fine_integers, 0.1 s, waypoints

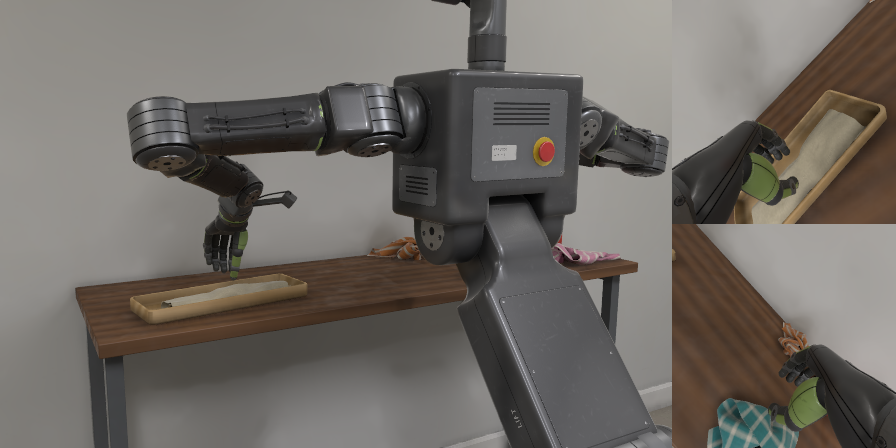R 407 -280 139, -1 0 -100, 97 26 -1, 40, tips 15 19 124, 21 74 125, 4 74 125, -13 75 122, -28 77 109. L 405 336 77, 8 7 -99, -99 12 -8, 33, tips 15 -23 124, 21 -70 125, 4 -71 125, -13 -71 122, -28 -73 110. Base. Camera -835 729 376, 88 -45 -16, -46 -89 0
40696,-28018,13873,-19096,-24872,40,4021,1495,1912,12428,2074,7433,12549,398,7433,12506,-1275,7492,12161,-2752,7696,10928,40546,33609,7670,-20215,22635,-85,3268,1460,-2283,12427,2075,-7021,12506,416,-7081,12483,-1279,-7127,12170,-2780,-7298,10958,0,0,0

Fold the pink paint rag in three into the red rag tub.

40722,-28030,13858,-19163,-24783,63,4006,1501,1881,12436,2070,7471,12541,400,7439,12502,-1273,7502,12160,-2759,7711,10928,40507,33596,7978,-20151,22573,-142,3565,1468,-1840,12427,2074,-7468,12507,418,-7534,12481,-1278,-7581,12169,-2780,-7756,10959,-8,-20,-5
